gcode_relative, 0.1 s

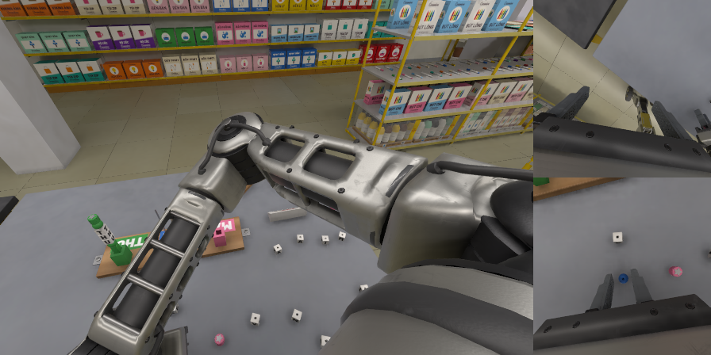R 297 16 27, 31 -14 -94, -40 -91 0, 31. L 385 371 202, 0 0 -100, 0 -100 0, 110. Base. Camera 106 -53 501, 59 -48 -65, -63 -78 0

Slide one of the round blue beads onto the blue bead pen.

T1 G91 G1 X-0.2 Y0.2 Z-2.3
